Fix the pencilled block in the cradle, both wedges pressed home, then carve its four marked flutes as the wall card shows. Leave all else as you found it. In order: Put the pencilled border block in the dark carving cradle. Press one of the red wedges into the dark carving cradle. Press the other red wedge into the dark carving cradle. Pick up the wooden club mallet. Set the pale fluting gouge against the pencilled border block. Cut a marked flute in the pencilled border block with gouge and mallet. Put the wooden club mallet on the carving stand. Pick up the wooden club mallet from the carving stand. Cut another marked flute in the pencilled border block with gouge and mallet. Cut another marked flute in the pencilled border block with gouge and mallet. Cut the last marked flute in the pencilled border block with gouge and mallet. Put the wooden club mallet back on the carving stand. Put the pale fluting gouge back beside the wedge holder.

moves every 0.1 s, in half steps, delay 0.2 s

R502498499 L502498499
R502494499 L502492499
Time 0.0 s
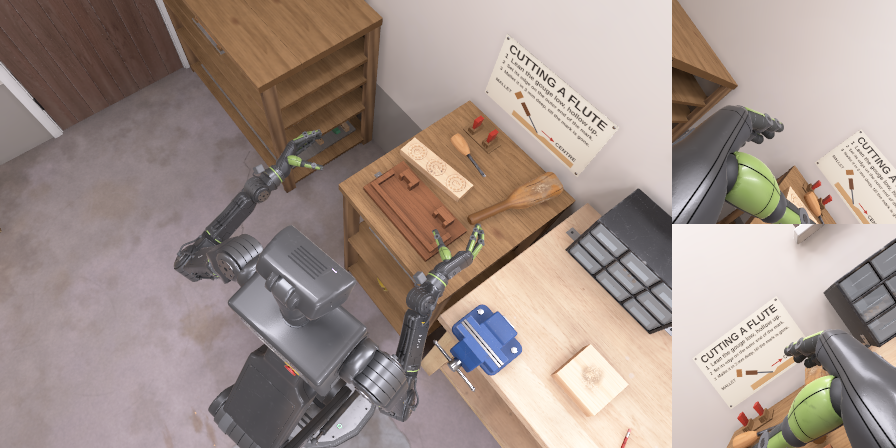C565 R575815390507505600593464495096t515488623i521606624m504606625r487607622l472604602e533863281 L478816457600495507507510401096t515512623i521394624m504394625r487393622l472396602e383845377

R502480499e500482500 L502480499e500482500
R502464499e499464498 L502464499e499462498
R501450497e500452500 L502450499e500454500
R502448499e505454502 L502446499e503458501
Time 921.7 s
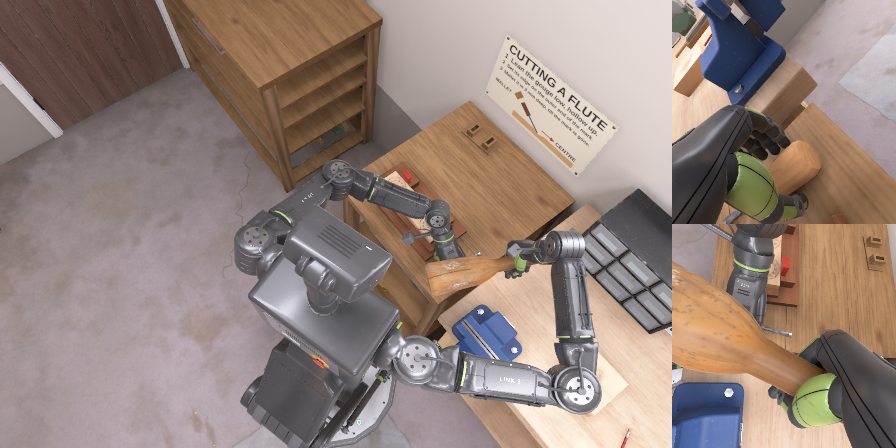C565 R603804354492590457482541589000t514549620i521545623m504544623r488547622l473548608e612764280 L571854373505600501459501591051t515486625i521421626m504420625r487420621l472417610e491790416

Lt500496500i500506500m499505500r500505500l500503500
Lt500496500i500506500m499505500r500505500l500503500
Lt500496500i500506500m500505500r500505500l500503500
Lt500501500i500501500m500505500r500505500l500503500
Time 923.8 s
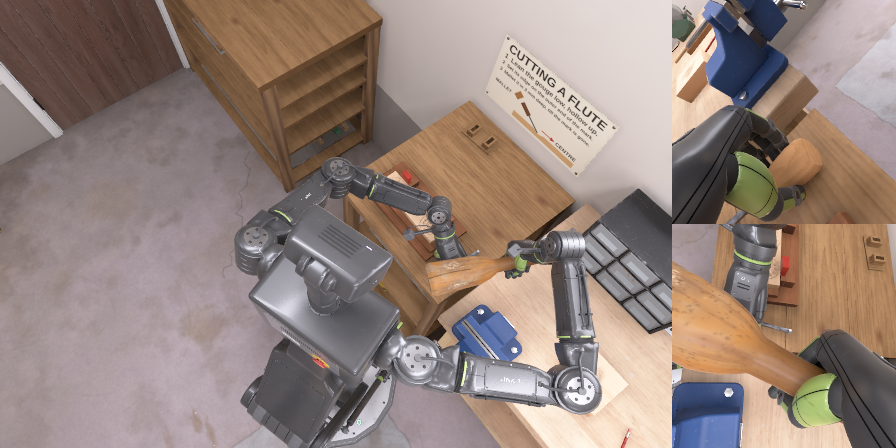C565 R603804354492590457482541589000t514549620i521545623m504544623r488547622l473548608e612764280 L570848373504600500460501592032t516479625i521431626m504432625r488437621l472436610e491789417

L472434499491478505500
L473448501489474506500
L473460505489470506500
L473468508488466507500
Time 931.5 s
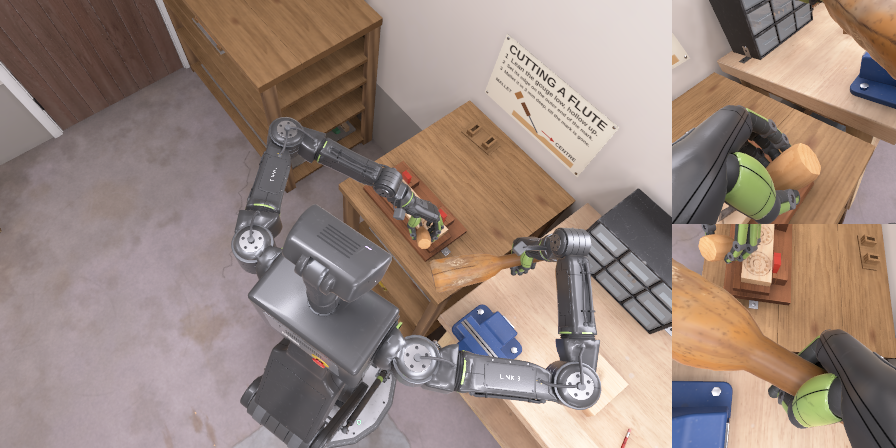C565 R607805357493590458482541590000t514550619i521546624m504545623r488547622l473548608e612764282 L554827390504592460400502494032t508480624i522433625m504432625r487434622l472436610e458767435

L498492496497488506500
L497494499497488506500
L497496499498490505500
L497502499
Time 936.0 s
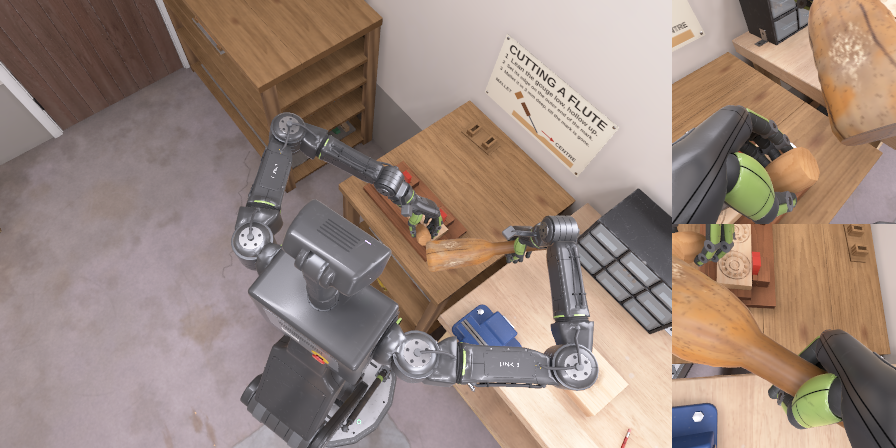C565 R608806362493590457486542590000t514549619i521544623m504544623r488547622l473548608e613765288 L554826391503590457402494481032t505481624i522435625m504433625r488433622l472436610e460765435

R497496511
R496496509498502505500 Lt507460486
hold
hold
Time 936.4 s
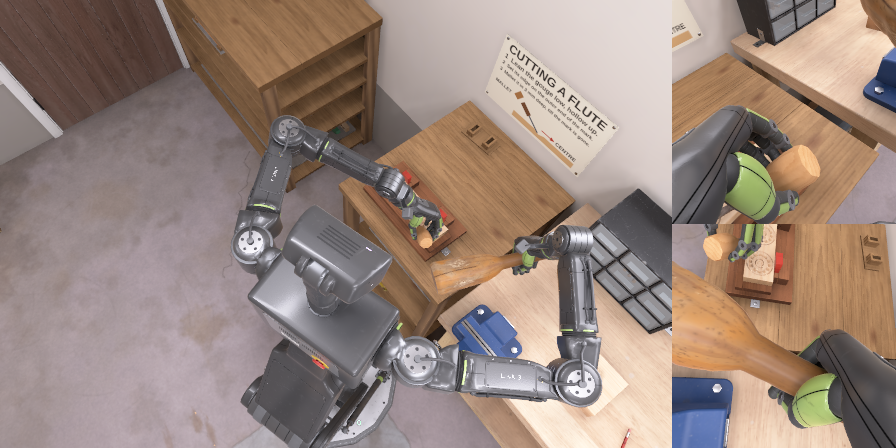C565 R608803357494590456480542589000t514549619i521545623m504545623r488547622l473547608e612763283 L555827390503590457402494481032t507480624i523434625m504433625r487434622l472436610e460765435

Lt507461486r501504499
Rt509530482i496469478 L497496495
R496494497 L498498496
R496494497 L498498496t507461487
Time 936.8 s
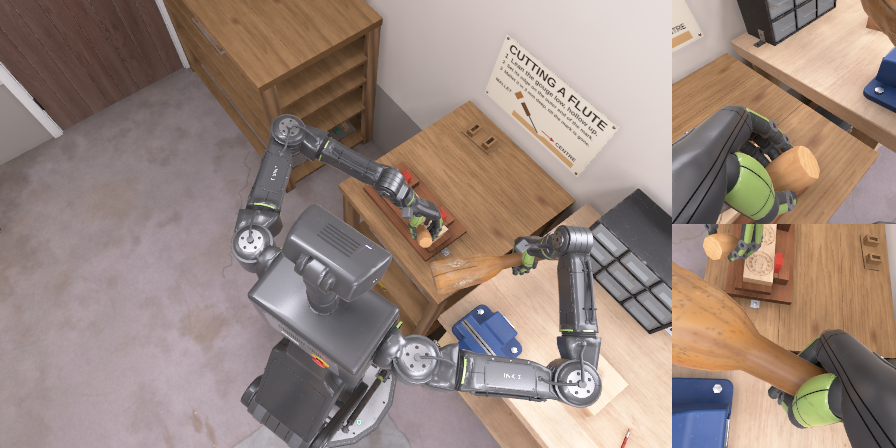C565 R608803356493590456481542589000t514549619i521545623m504545623r488547622l473547608e612763282 L555826390503590457402494481032t505480623i523434625m504432625r488433622l472436610e460765435

L496496497
R496492497
hold
hold
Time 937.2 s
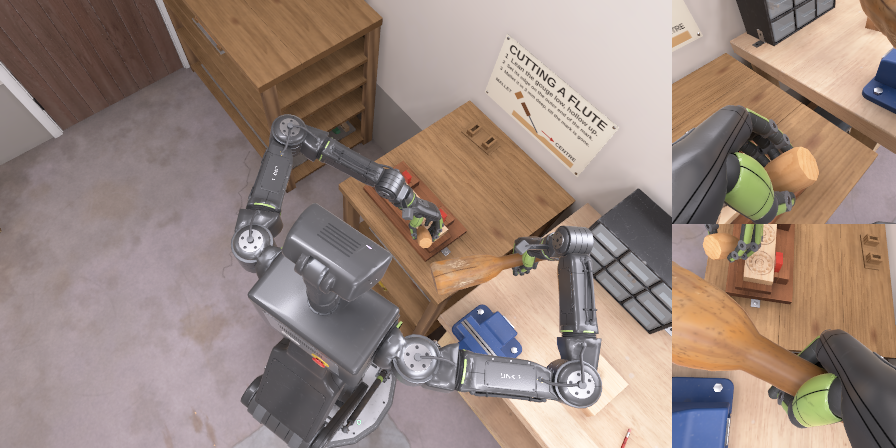C565 R608803356493590456481542589000t514549619i521544623m504545623r488547622l473547608e612763282 L555826389503590457402494481031t503479623i523434625m504432625r488432622l472436610e460765435

L497492499498496501500
L497488499499492503500t508462487m501512496
L498488496500490504500
L497494495500490504500
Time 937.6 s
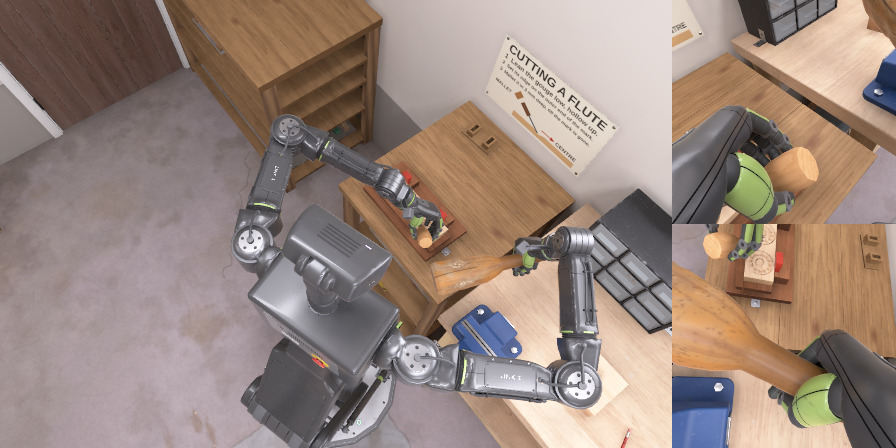C565 R608803356493590456481542589000t514549619i521544623m504545623r488547622l473547608e612763282 L555825389503590457402493479031t503479623i523434625m504432625r488431622l472436610e460764435

Ri496469477 L498496496497490504500
L499496498497492504500
L497500499
L496504497
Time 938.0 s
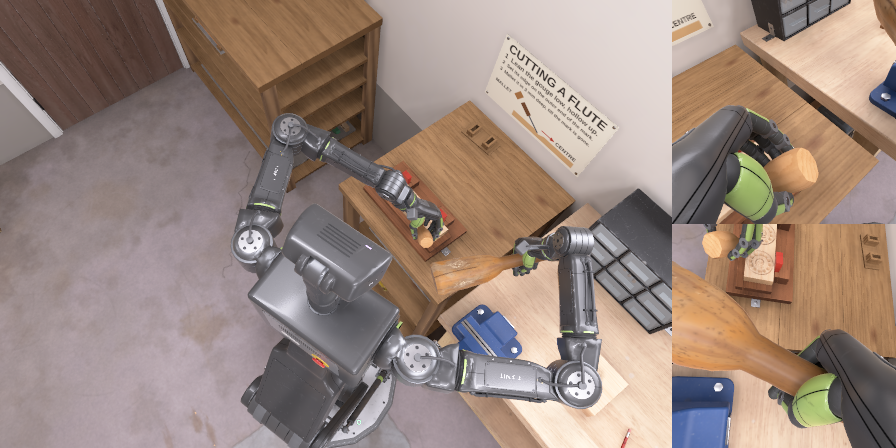C565 R608803356493590456481542589000t514549619i521544623m504545623r488547622l473547608e612763282 L555825389504590456405490472031t502479623i523435625m505432626r488431622l472436610e461763434

L495504498
hold
hold
L497498499
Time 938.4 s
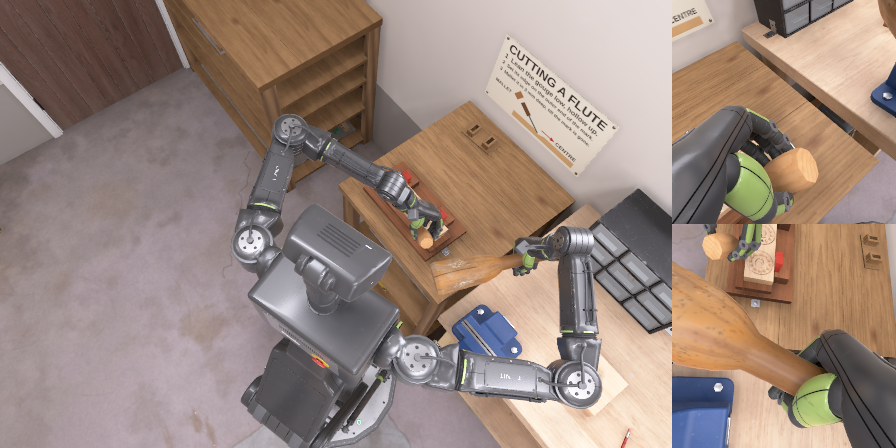C565 R608803356493590456481542589000t514549619i521544623m504545623r488547622l473547608e612763282 L555826389503590456405489471031t501479623i523435625m505432626r488431622l472436610e461764434

L497496499500498500500
L498490501
L498486501
L496494502
L496504500
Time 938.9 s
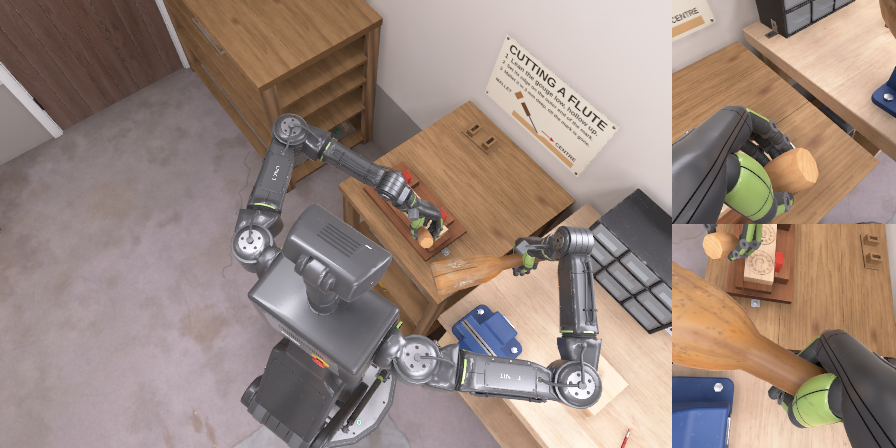C565 R608803356493590456481542589000t514549619i521544623m504545623r488547622l473547608e612763282 L555825389503590456405489470031t501479623i523435625m505432626r488431622l472436610e461763434

hold
hold
hold
hold
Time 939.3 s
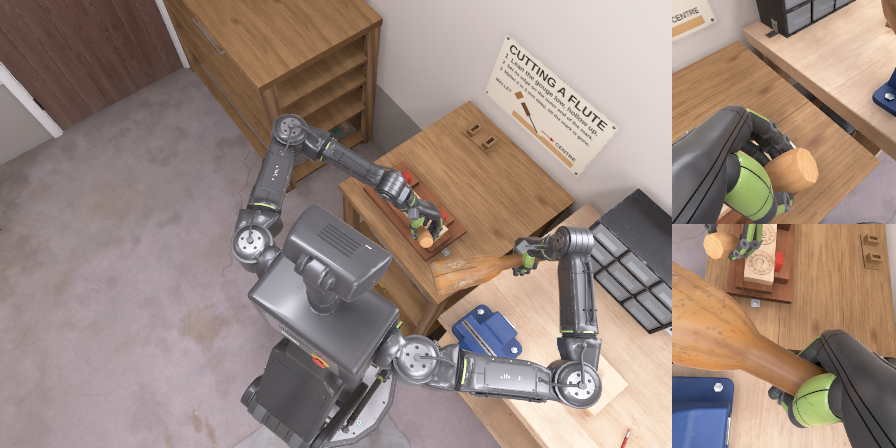C565 R608803356493590456481542589000t514549619i521544623m504545623r488547622l473547608e612763282 L555825389503590456405489470031t501479623i523435625m505432626r488431622l472436610e461764434

L497498499
L497498504
L496498505
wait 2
L497498499
hold
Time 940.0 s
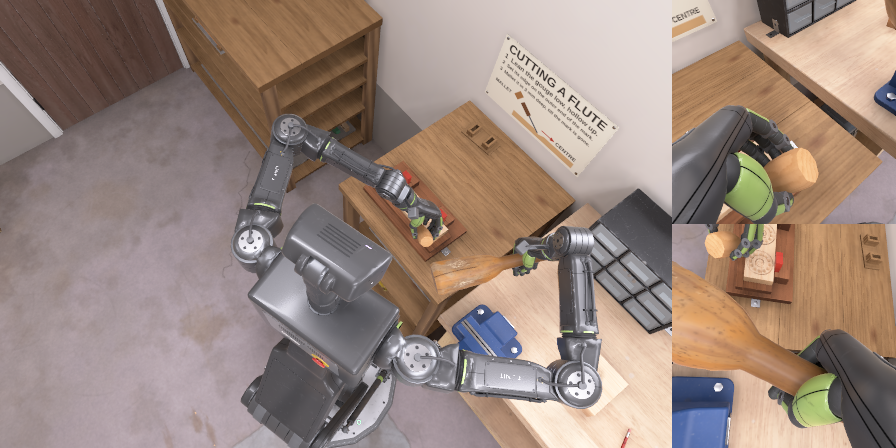C565 R608803356493590456481542589000t514549619i521544623m504545623r488547622l473547608e612763282 L555826390504590456405489470031t501479623i523435625m505432626r488431622l472436610e461764434

hold
L496498497
L496500497
L496502502
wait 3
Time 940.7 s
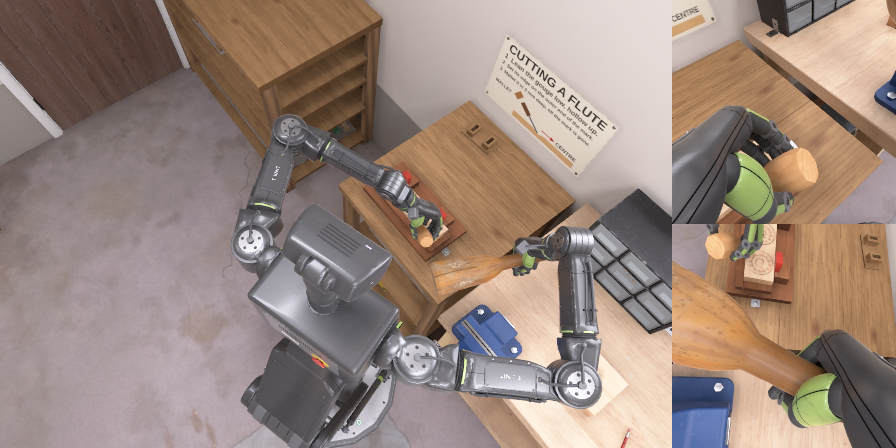C565 R608803356493590456481542589000t514549619i521544623m504545623r488547622l473547608e612763282 L555826390503590456405489470031t501479623i523435625m505432626r488431622l472436610e461764434

hold
L498498496
hold
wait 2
L496496497
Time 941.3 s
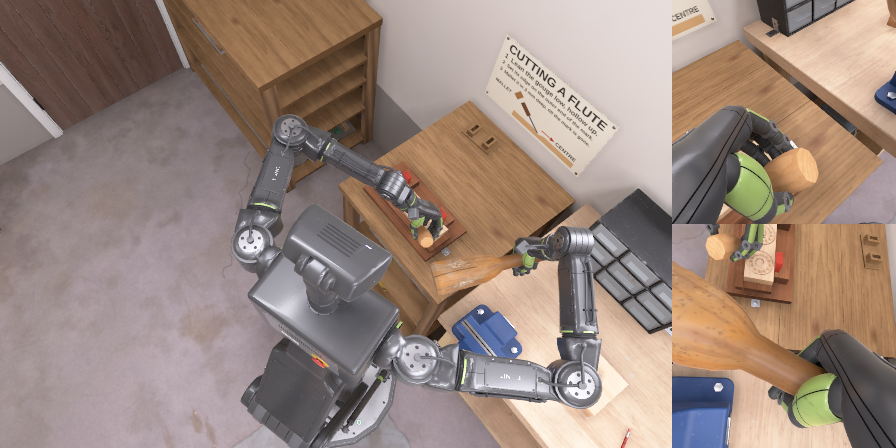C565 R608803356493590456481542589000t514549619i521544623m504545623r488547622l473547608e612763282 L555826390503590456405489470031t501479623i523435625m505432626r488431622l472436610e461764434

L498496496
hold
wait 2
R509474466498486508500 L496498497e505494497
R518464449497480511500e497494481
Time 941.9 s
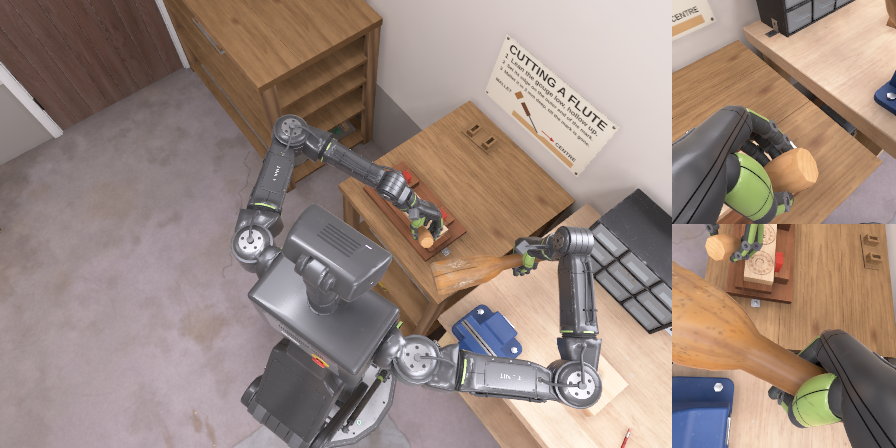C565 R608803356493590456481542589000t514549619i521544623m504545623r488547622l473547608e612763282 L556826390503590456405489470031t501479623i523435625m505432626r488431622l472436610e461764434

R505508518503506501500 L495498496
R486564617513542486500
R474606671515562478500
R473588653516556480500
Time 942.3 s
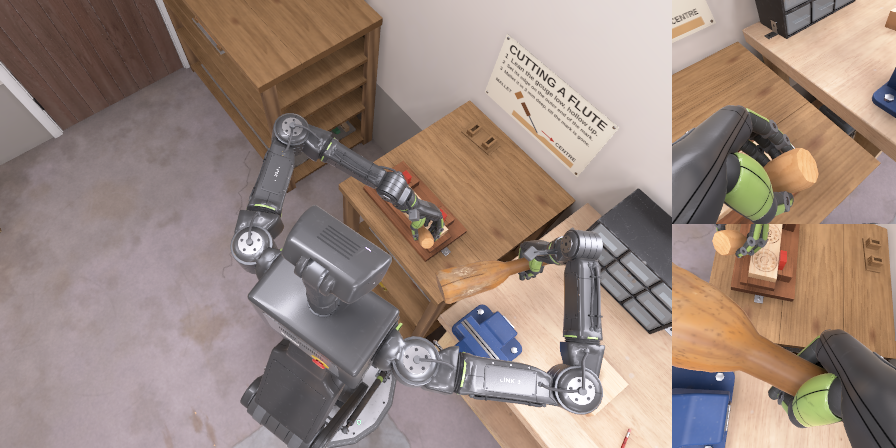C565 R610804356495590458482541589000t514549619i521544623m503545623r488547622l473547608e612763280 L555826388504590456405489470031t501479623i523435625m505432626r488430622l472436610e462762434

R491500514504506503500
R514408370491458525500t510532481 L500490484499502498500t522462489i498516494r500507498l501502499
R519402354492456523500t509530482l500499500
R506448422497476515500i496470478 L498494488t518461488i498517493m499511496l501502499
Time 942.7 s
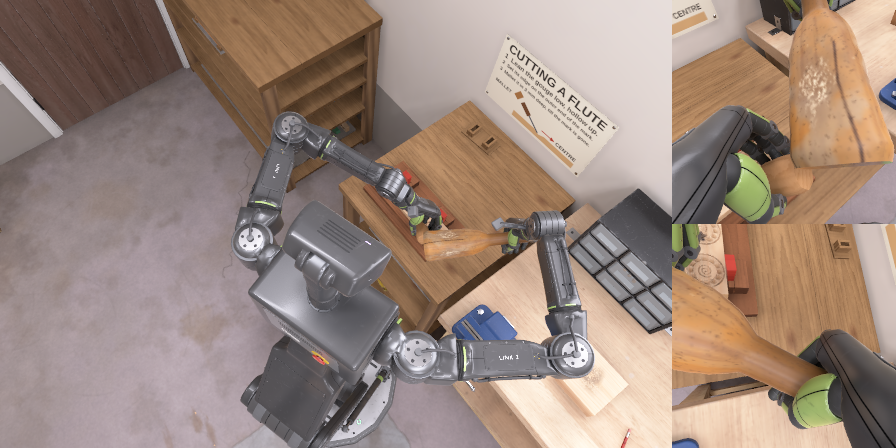C565 R608813372494592462499538592000t514549619i521544623m503545623r488547622l473548608e613767294 L555827391504589455405489470029t495479621i522437625m505432625r488429623l472435610e461763434

R500484487i496469477 Lt512461487i498520492m499510496r500504499l500501500
Lt509461487i498522492r500503499
Lt508461487
hold
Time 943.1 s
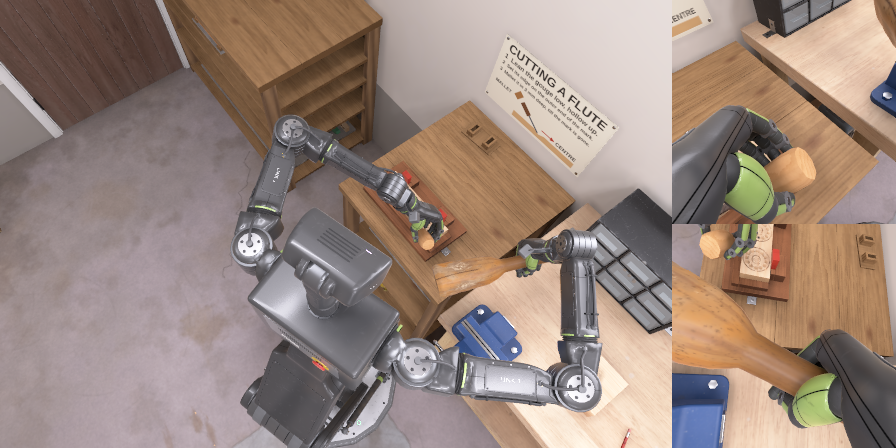C565 R610804356494591458481540589000t514549619i521544623m503545623r488547622l473548608e612764282 L556826388503590456405489471032t502480623i522434625m504432626r487432622l472438609e462763434

hold
Lt511463488i498520493m501512496r501504499
L497496495
L498496496t510463488
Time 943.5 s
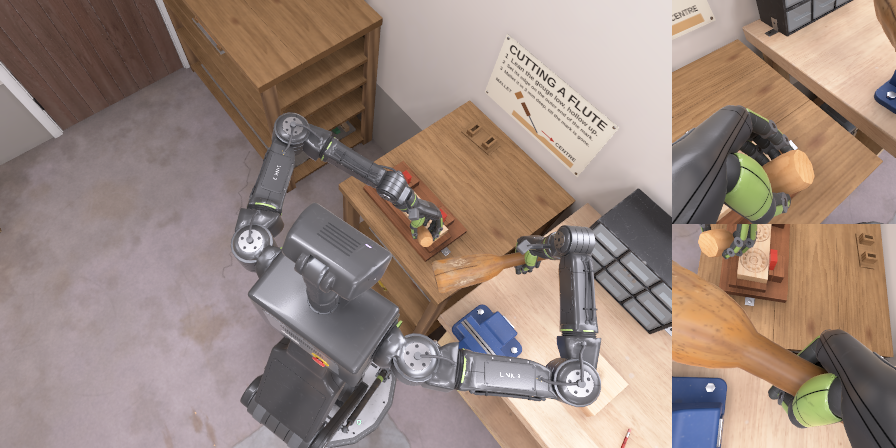C565 R610804357495590457482541589000t514549619i521544623m503545623r488547622l472548608e612764282 L555827389503590456405489471031t498479622i522435625m504432626r487430622l472438609e462763434

L496496497
hold
hold
Lt511464489i499518493l501502500
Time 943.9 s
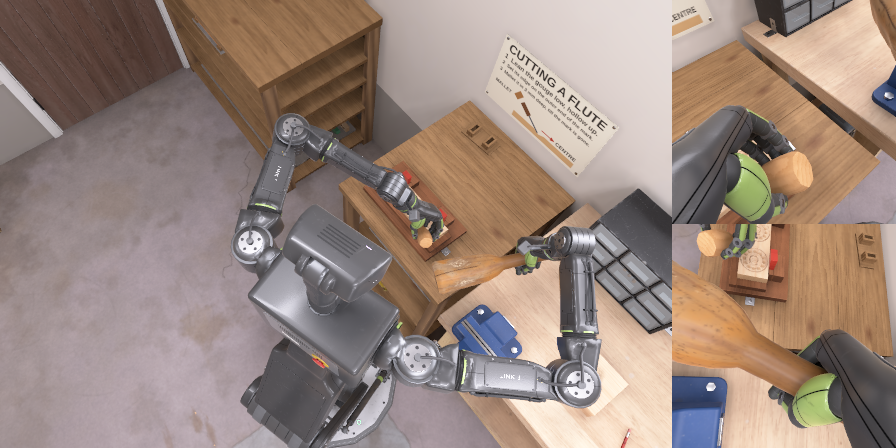C565 R610804357494590457482541589000t514549619i521544623m503545623r488547622l472548608e612764282 L555826389503590456405489471029t495478621i521436625m505432626r488429622l472437609e462763434

hold
L496492497
L494486494
L490474490502504499500
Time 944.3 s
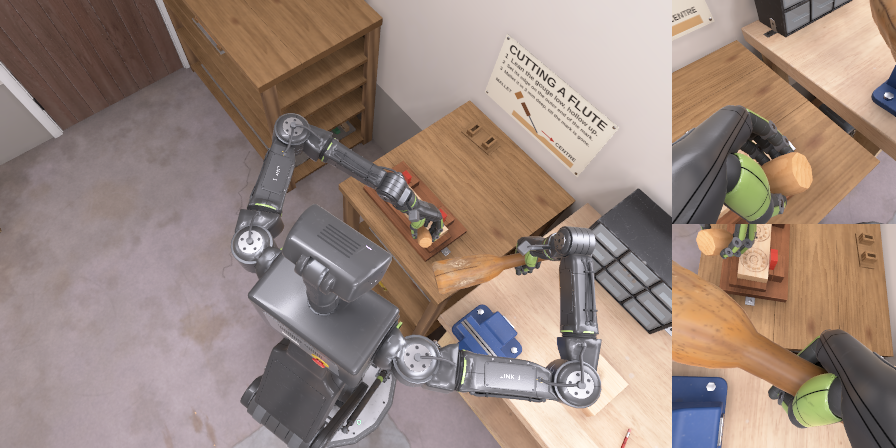C565 R610804357495590457482541589000t514549619i521544623m503545623r488547622l472548608e612764282 L555826388503590456405489471029t494478621i521437625m505432626r488428622l472436610e462762434

L485462485504506498500
L487460480505510497500
L489468472507516496500
L495482466512524496500
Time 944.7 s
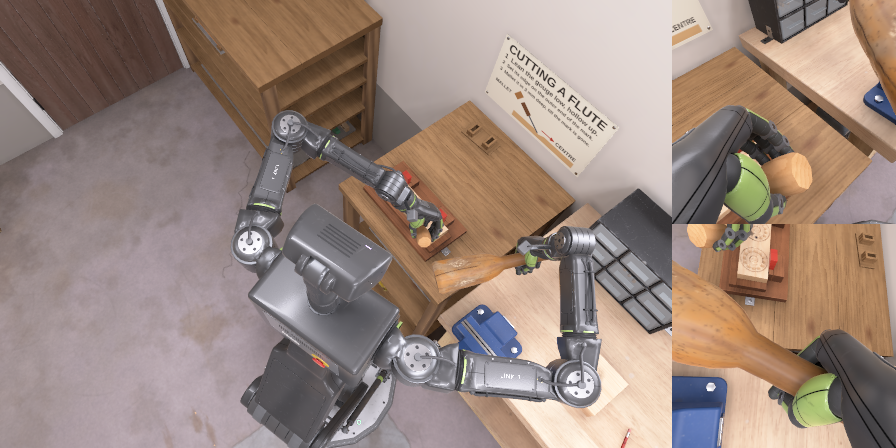C565 R610804357494590457482541589000t514549619i521544623m503545623r488547622l472548608e612764282 L554820386503590457404490473029t494478621i521437625m505432626r488428622l472436610e461760434

L499500464513530495500
L502512462515534494500
R496494500 L503516460515534494500t511465490i499517494l502503499
L506516460516534491500
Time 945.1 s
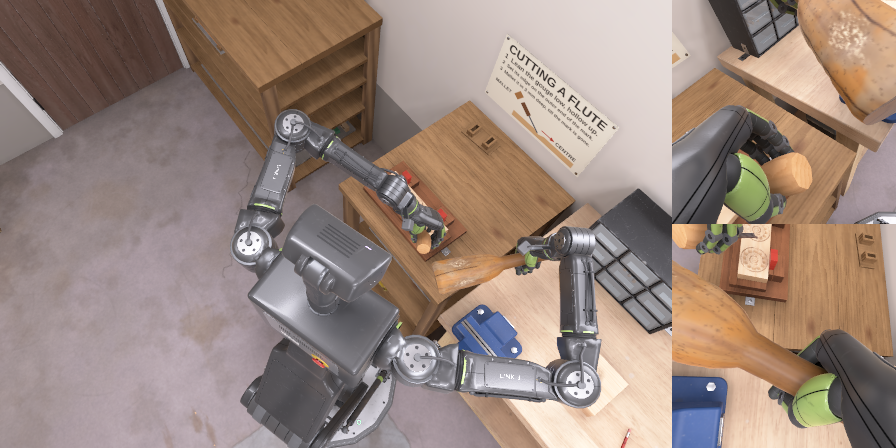C565 R610804357494590457482541589000t514549619i521544623m503545623r488547622l472548608e612764282 L553819380498594465401495491029t494478621i521437625m505432626r488428622l472436610e464757433

L509518466516534491500
L514524472517534493500
L519528476515534494500
L524530480514534492500
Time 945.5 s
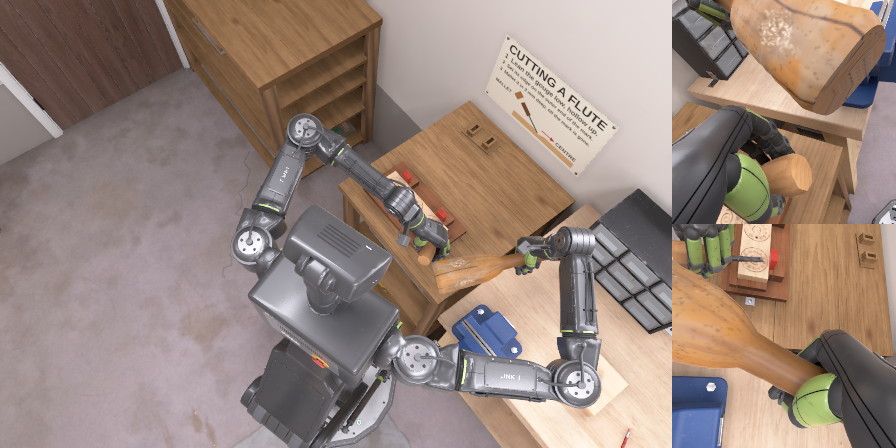C565 R610804357495590457482541589000t514549619i521544623m503545623r488547622l472548608e612764282 L556823372496597477401500517028t492478621i522438624m505433626r488428622l473436609e471759431

L525532484516536491500
L525536487517534493500
L522540490515528494500
L521544493511522494500e533526482
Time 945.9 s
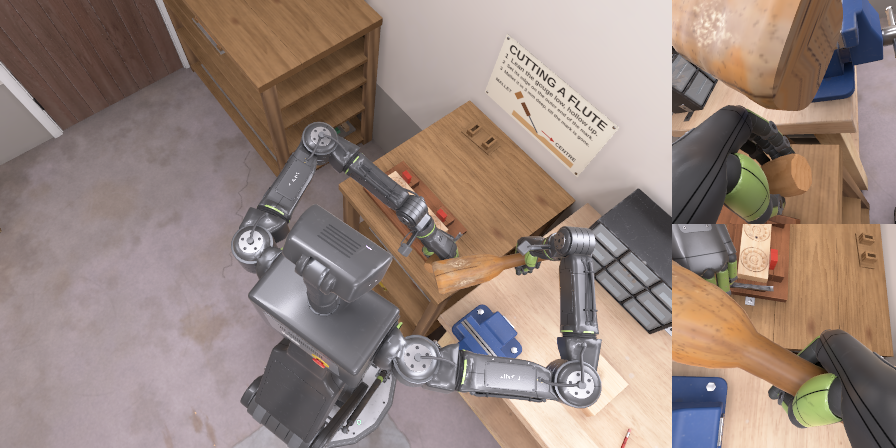C565 R610804357495590457482541589000t514549619i521544623m503545623r488547622l472548608e612764282 L561831369496599489409501542028t492478621i522438624m505433626r488428622l473436609e480763428

Re500494500 L520548499509518495500
L519548501507514496500
L516542500505510497500
L510536501504506498500t513464490i499515495l500503499
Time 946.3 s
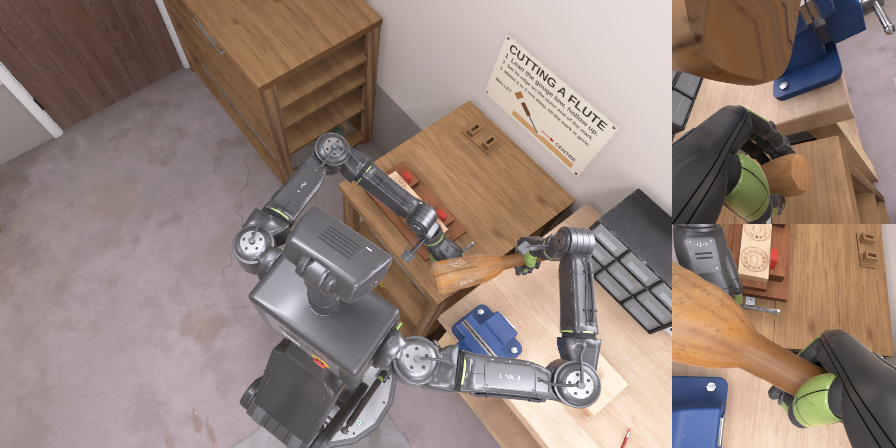C565 R610804357495590457482541589000t514549619i521544623m503545623r488547622l472548608e612765282 L567841368498600497417500556028t492478621i522438624m505433626r488428622l473436609e487769424

L505524502502504499500
L501510502501502497500
L499500498
L497498499
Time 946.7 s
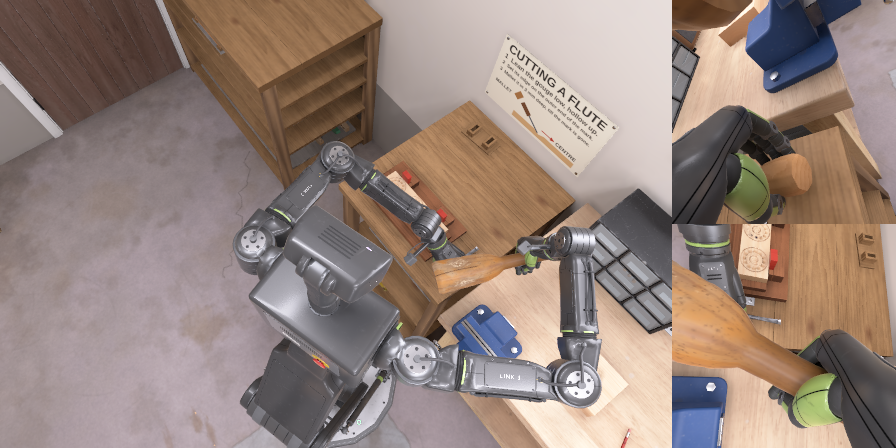C565 R610804357495590457482541589000t514549619i521544623m503545623r488547622l472548608e612764282 L569848369498600499420499560028t493478621i522438625m505432626r488428622l472436609e490775421

hold
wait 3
L495498503
L496498505
hold
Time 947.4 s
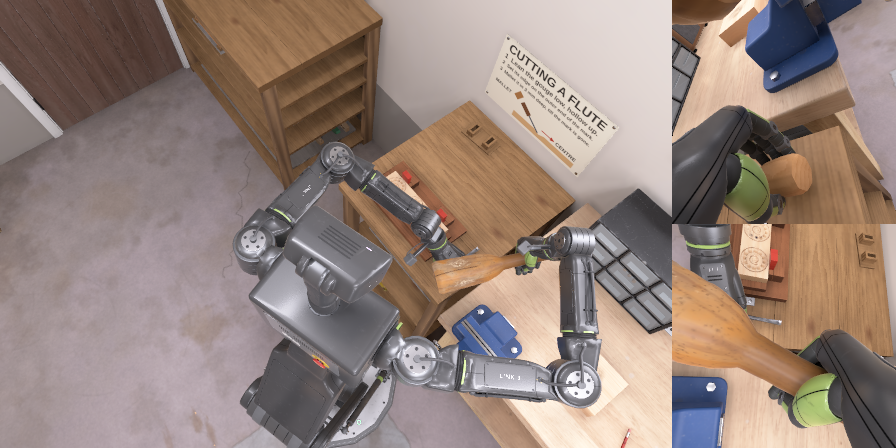C565 R610804357495590457482541589000t514549619i521544623m503545623r488547622l472548608e612764282 L570849369499600499420500560028t493478621i522438625m505432626r488428622l472436609e490776421

hold
hold
L496504500
L496512500
L497518499
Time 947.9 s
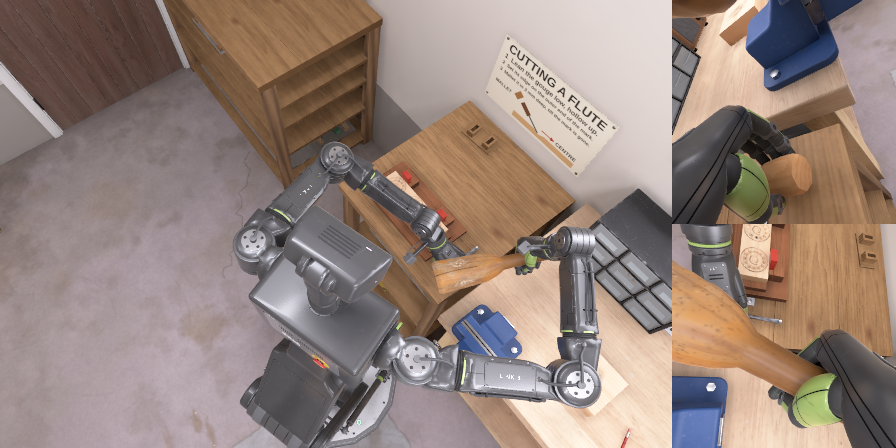C565 R610804357495590457482541589000t514549619i521544623m503545623r488547622l472548608e612764282 L570849370499600499420500560028t493478621i522438625m505432626r488428622l472436609e490776422

L497518499
L497514499
L497508499
hold
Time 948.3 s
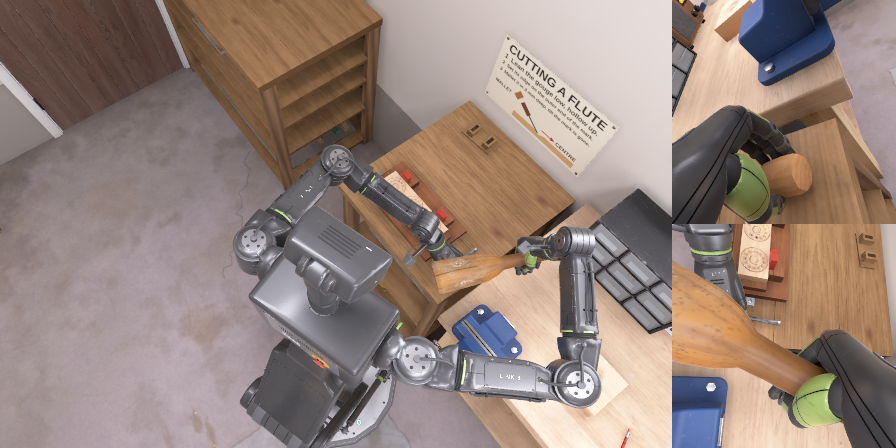C565 R610804357495590457482541589000t514549619i521544623m503545623r488547622l472548608e612764282 L570853370499600499420500560028t493478621i522438625m505432626r488428622l472436609e490779421

Lt509472494i499511496m500509497r500504499l500501500
L496498500500502500500t503490499i499504499m500503499r500501500
Lt500501500i500499500m500499500r500499500l500499500
L498498501502504499500t500503500i500497500m500497500r500497500l500497500
L498498501502506499500t500504499i500495500m500495500r500495500l500495500
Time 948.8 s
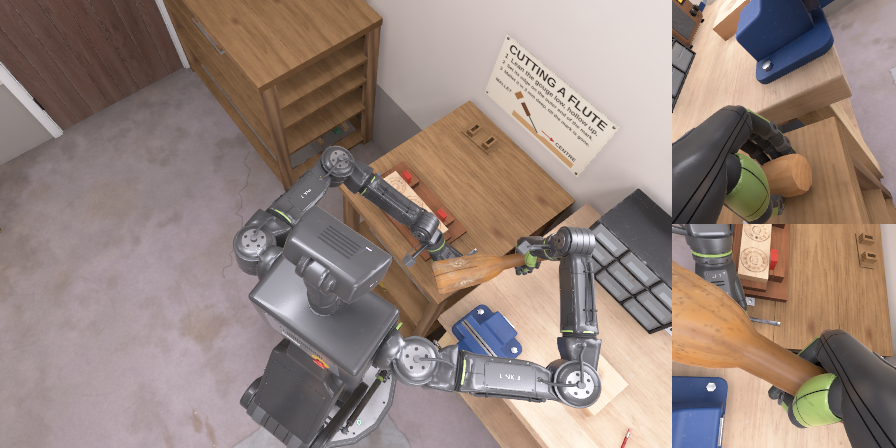C565 R610804357495590457482541589000t514549619i521544623m503545623r488547622l472548608e612764282 L570854370499600499420500560029t492479621i522438625m505432626r488428622l472436609e490780421

L498496501502508499500t512513501i500481500m500484499r500485499l500481500
L496496502499510498500t517512503i499481500m499486499r500487499l499481501
L498498501501514497500t516507503i499487500r500495499l501487500
L497498504501514497500t510500502l501495500e504504495
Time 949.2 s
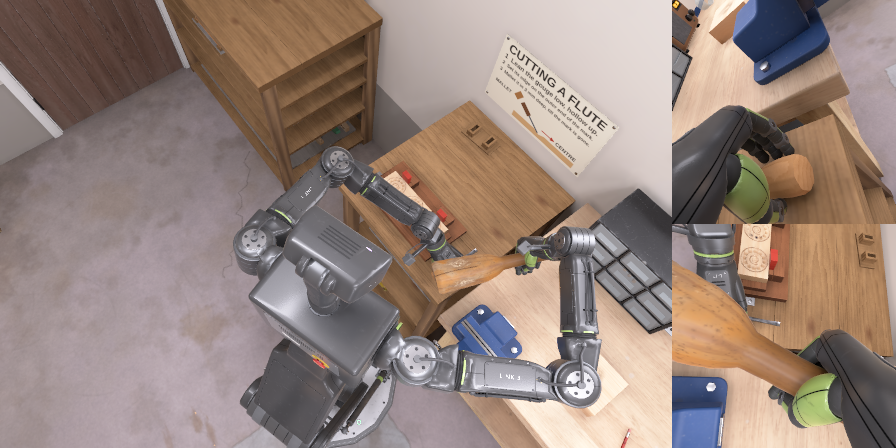C565 R610804357495590457482541589000t514549619i521544623m503545623r488547622l472548608e612764282 L570854370500600500423500564044t495486621i522429625m505424626r488420622l472427609e490780421

L499496503501516497500t506498501
L500496504503518496500
L498498505504522498500t502499500
L499496507503524496500
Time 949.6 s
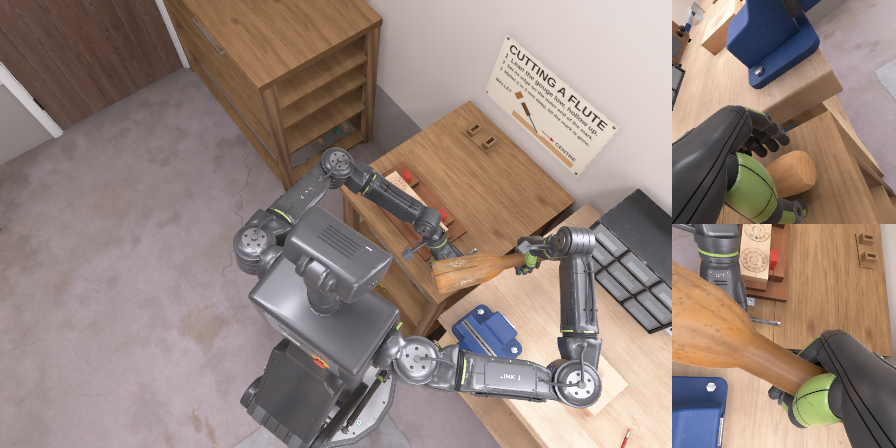C565 R610804357495590457482541589000t514549619i521544623m503545623r488547622l472548608e612764282 L570854371501600500430501572061t513492624i521416625m504415625r488415621l473413610e490782420

L498496505503526496500
L500496504503524496500t501500500
L499498503501516497500
hold
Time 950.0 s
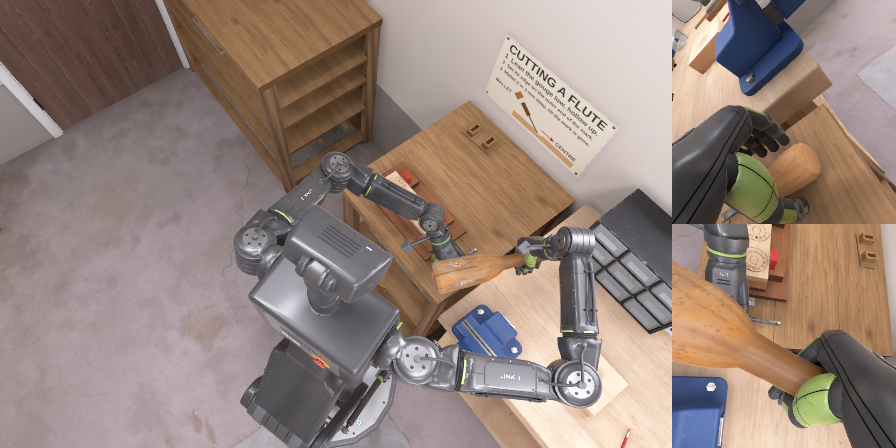C565 R610804357495590457482541589000t514549619i521544623m503545623r488547622l472548608e612764282 L571854372504600502444501583060t514491624i521416625m504415625r488415621l473413610e490785419

hold
L497496499
Lt500495500i500505500m500505500r500505500l500504500
L498498501
L496500502500502500500t500495500i500505500m500505500r500505500
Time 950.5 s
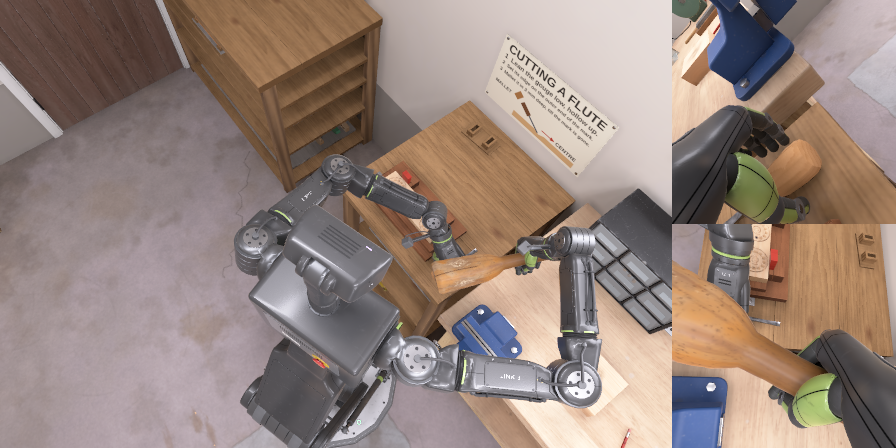C565 R610804357495590457482541589000t514549619i521544623m503545623r488547622l472548608e612764282 L571854373505600502450501587060t515491624i521416625m504415625r488415621l473413610e490787418

L496500502t500496500i500505500m500505500r500505500l500503499
L496498502500502500500t500496500i500505500m500505500r500505500
Lt500496500i500505500m500505500r500505500l500504500
Lt500496500i500505500m500505500r500505500l499506500
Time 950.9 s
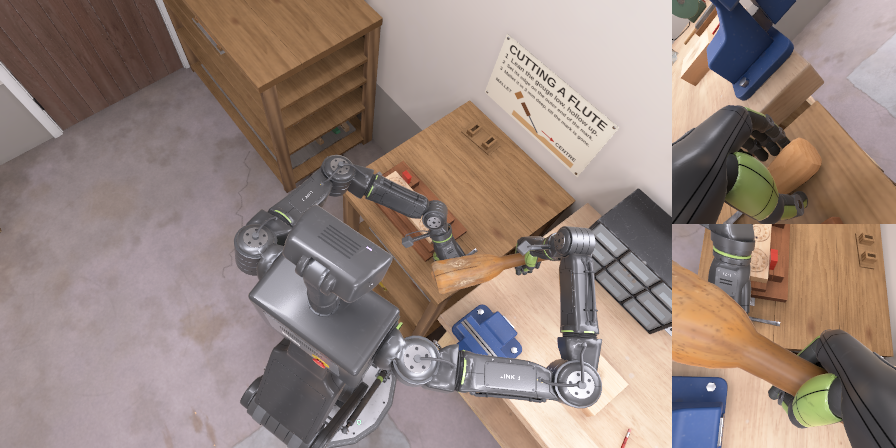C565 R610804357495590457482541589000t514549619i521544623m503545623r488547622l472548608e612764282 L571854373505600501451501587048t515485624i521422625m504422625r488422621l473418609e491787418

Lt500496500i500505500m500505500r500505500
Lt500496500i500505500m500504500r500505500l500505500
Lt500501500i500499500m500504500r500504500l500506500
Li500499500m500504500r500504500
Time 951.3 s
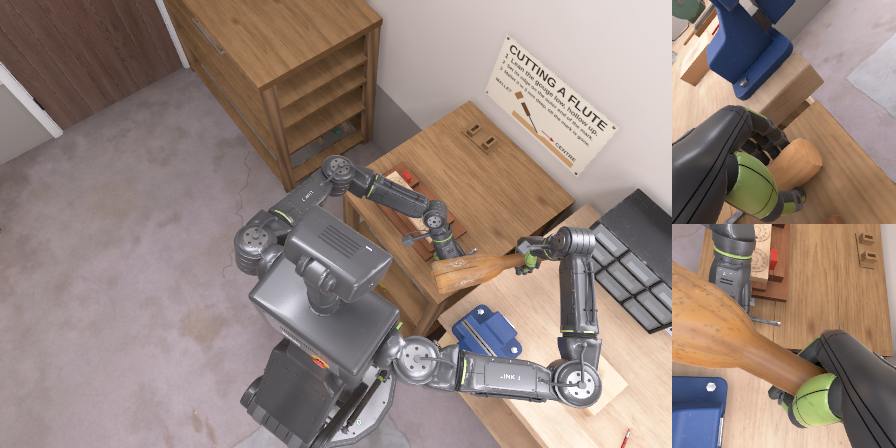C565 R610804357495590457482541589000t514549619i521544623m503545623r488547622l472548608e612764282 L571854373505600501451501587038t515481624i521428625m504428625r488428621l472425609e491787418

Lt500499500i500501500m500499500r500504500l500506500
Lt501484497i499509498m500502499
Lt503470492i499516496m500506498l500502500
Lt504462486i499521493m500510496
